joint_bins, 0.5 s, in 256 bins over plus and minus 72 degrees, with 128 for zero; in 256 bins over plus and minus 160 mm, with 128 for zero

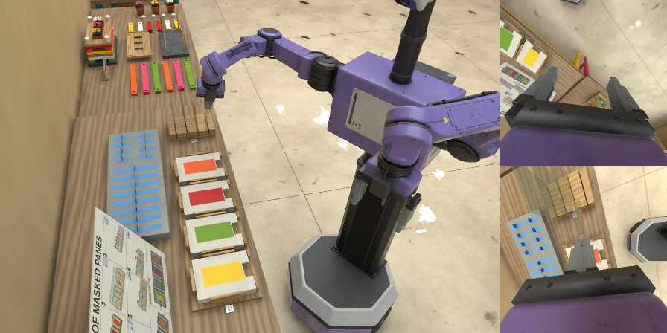R joints 96 104 93 119 -50 -143 17, 329 -549 217, -14 -34 -93, -77 63 -12, 2. L joints 152 24 36 76 2 -112 62, 528 221 423, 0 0 -100, 0 100 0, 94. Torso joints 805. Base. Camera 1121 405 1054, -54 -50 -68, -70 72 2

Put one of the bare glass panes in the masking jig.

123 94 127 130 120 123 161 0 128 128 128 128 128 128 128 255 128 128 128 128
